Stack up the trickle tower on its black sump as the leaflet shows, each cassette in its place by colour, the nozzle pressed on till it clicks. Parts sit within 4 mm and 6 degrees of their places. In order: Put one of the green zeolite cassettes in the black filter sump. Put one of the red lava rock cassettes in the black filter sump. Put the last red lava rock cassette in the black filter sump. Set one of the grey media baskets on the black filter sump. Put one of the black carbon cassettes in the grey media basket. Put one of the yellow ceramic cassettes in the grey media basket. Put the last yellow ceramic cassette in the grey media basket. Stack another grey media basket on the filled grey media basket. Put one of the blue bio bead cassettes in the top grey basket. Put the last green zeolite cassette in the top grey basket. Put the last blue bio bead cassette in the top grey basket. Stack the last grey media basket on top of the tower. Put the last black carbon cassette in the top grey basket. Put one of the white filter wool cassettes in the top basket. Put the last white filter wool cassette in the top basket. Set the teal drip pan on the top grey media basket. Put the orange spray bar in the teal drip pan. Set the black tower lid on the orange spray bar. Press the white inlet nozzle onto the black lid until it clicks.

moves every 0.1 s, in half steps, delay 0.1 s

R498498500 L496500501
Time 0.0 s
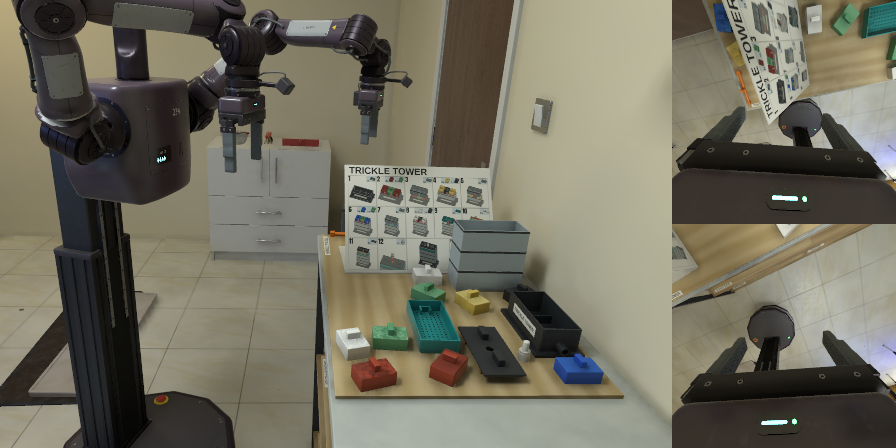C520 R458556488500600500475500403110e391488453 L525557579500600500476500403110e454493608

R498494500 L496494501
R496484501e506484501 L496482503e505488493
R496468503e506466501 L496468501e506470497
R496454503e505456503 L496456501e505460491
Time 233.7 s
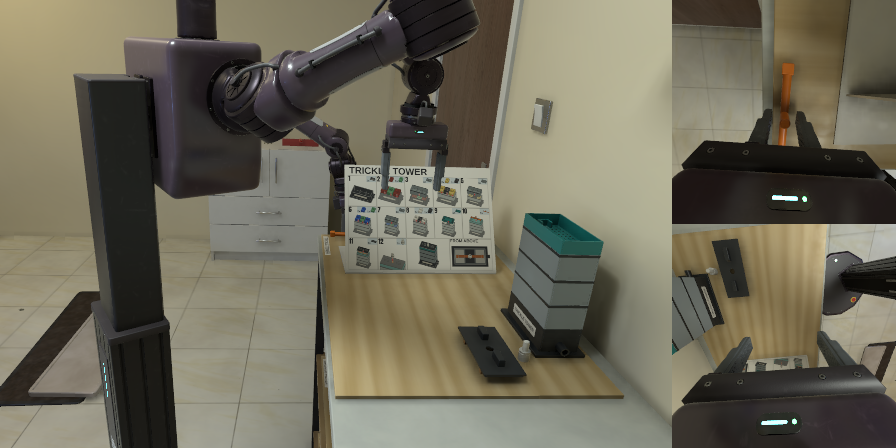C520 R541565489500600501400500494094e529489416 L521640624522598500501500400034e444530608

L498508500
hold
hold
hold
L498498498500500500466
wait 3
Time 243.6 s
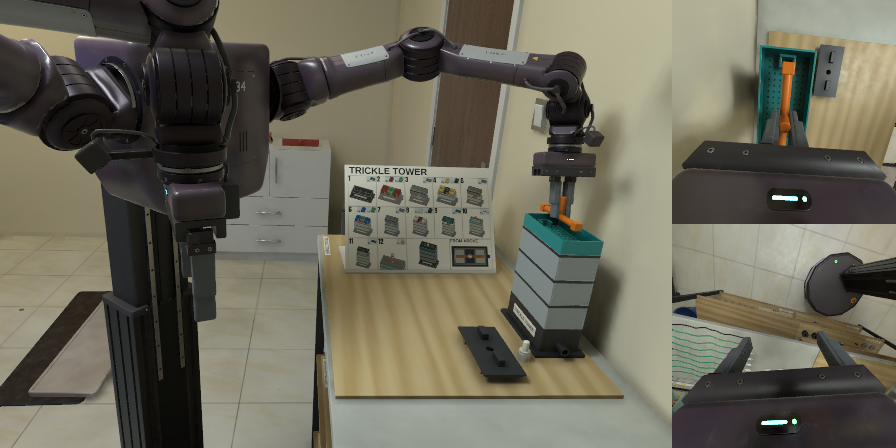C520 R466565370500600500462500593094e393488358 L619578491502597475400500493012e545501529

L498512486
L495516497
L496516501
L496512503e505518495
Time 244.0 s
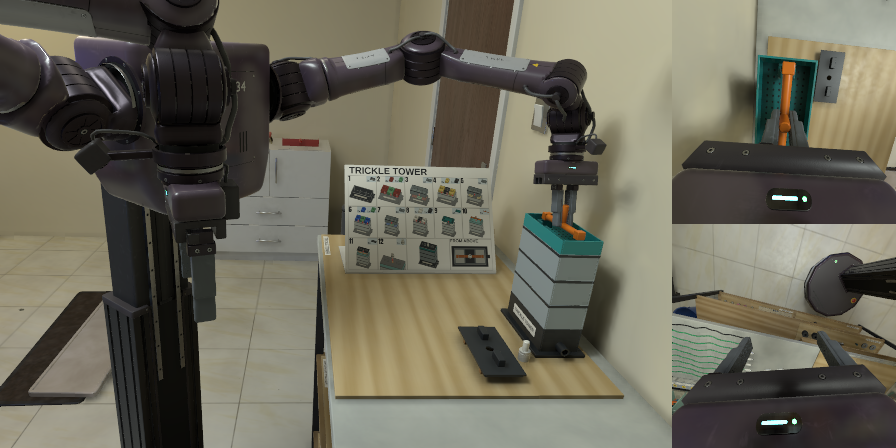C520 R466565370500600500462500593094e393488358 L620581488502597474400500493012e545503529

L496506503e505518495
L497504505e505512491
L496504503502500500500
L494508501506500501500
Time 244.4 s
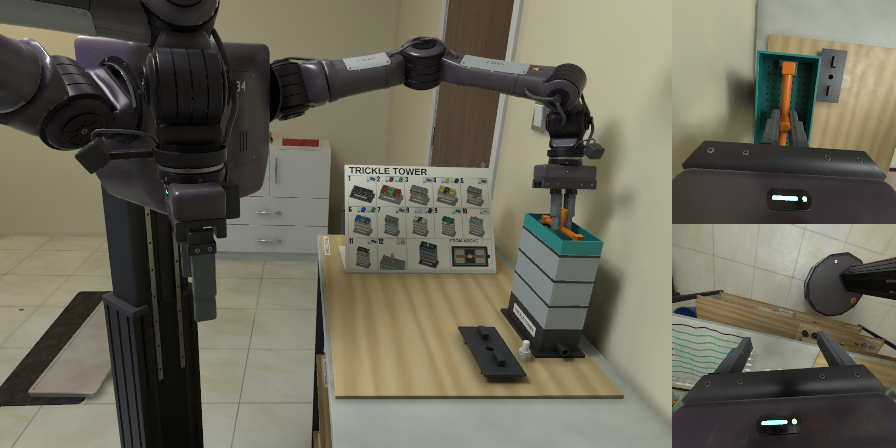C520 R466565370500600500462500593094e393488358 L620583488502597474400500493012e546506529

L494512499508500501500
L495512497
L496506499
L494502501
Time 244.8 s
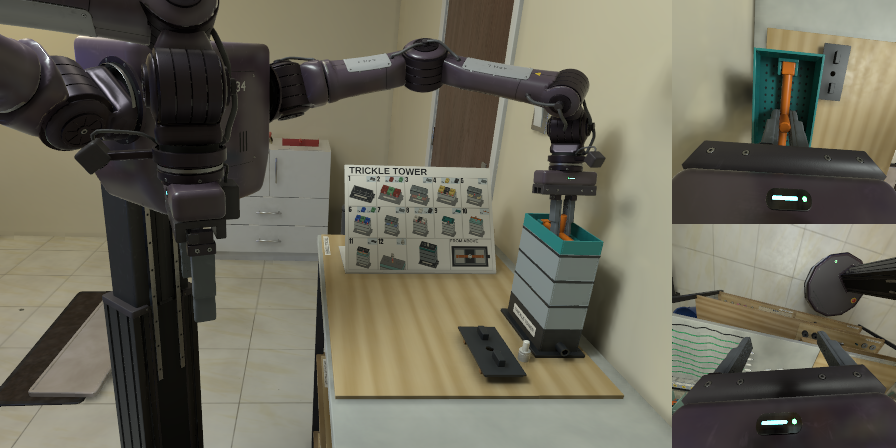C520 R466565370500600500462500593094e393488358 L620586488502598478400500493012e547507527

hold
hold
hold
L496500499500502500522
hold
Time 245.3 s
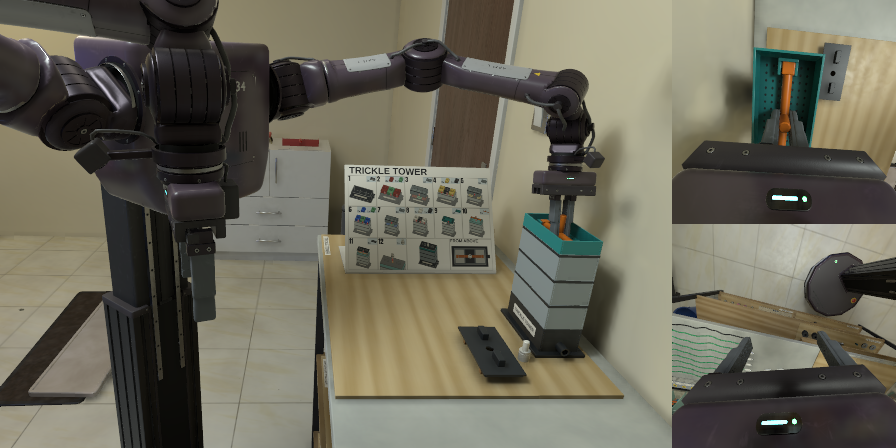C520 R466565370500600500462500593094e393488358 L619586488502598478400500494012e547507527

hold
hold
L496500501
hold
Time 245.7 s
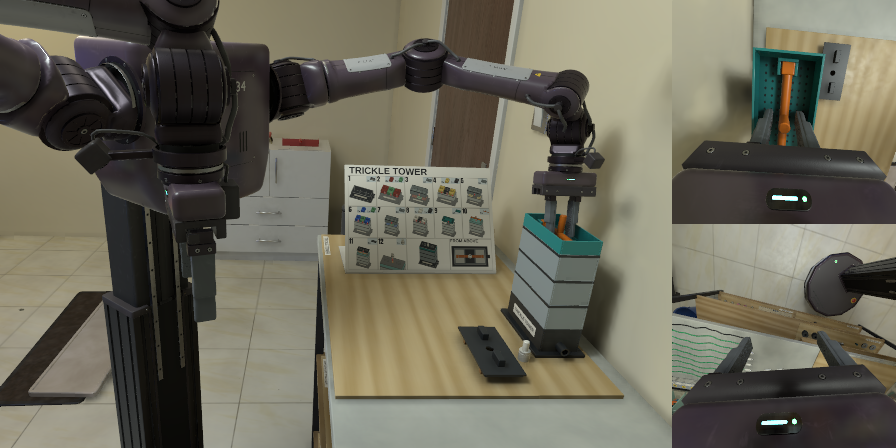C520 R466565370500600500462500593094e393488358 L619586488501598478400500494034e547507527

L496486501
L496462501
L494442501
L494430499
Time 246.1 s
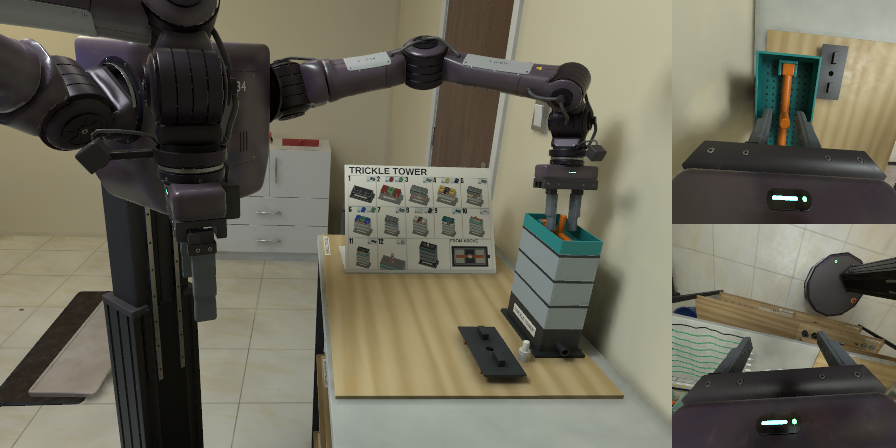C520 R466565370500600500462500593094e393488358 L620581488502598478400500494034e546505526

L484436489498500500500
L467454471
L447480452496500501500
L427506431492500499500
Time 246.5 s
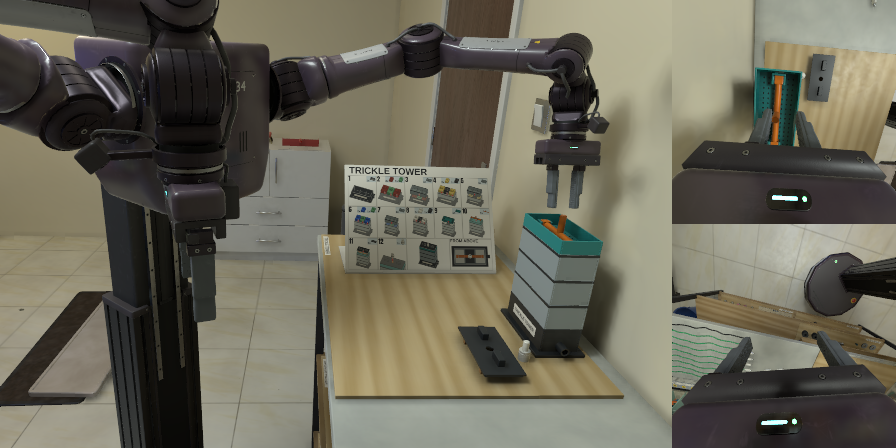C520 R466565370500600500462500593094e393488358 L615570483502597477400500494034e545500527

L417526421488500500500e491518552
L415538417486500500500
L419552420488500500500
L426566425488502500500
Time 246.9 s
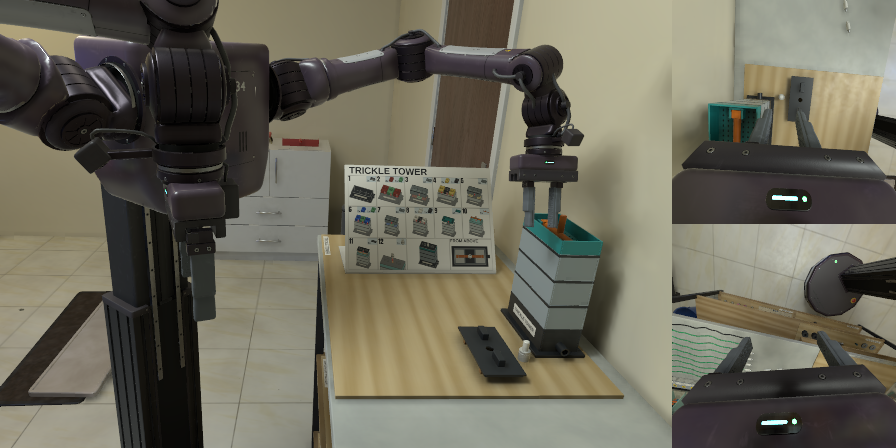C520 R466565370500600500462500593094e393488358 L598576466502595469400500494034e542503539

L436580436486502500500
L451592452486500500500e506536501
L466604467490500500500e509534492
L481614483e513540482
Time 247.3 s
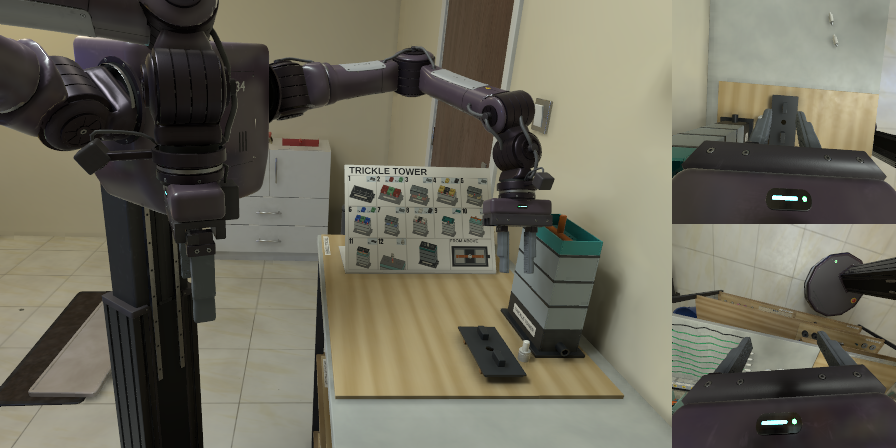C520 R466565370500600500462500593094e393488358 L586595453502592461400500495034e543511541

L489614494e514542473
L496600501e512538474
L498576502e510528476
L498548502
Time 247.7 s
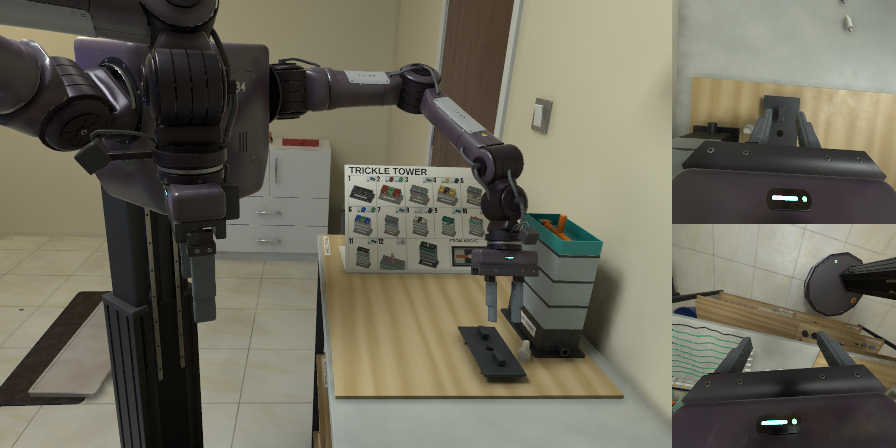C520 R466565370500600500462500593094e393488358 L584618451502591460400500495034e546520537

L499526504
hold
hold
hold
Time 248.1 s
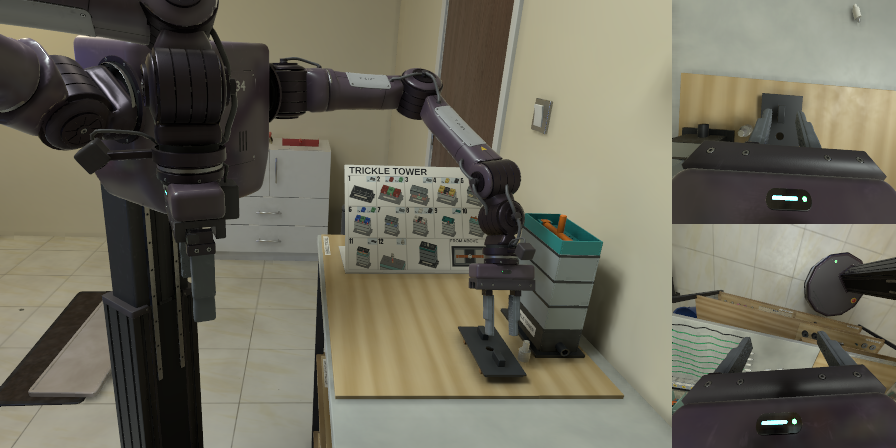C520 R466565370500600500462500593094e393488358 L584623451502591459400500495034e546522535

hold
hold
hold
L500498502
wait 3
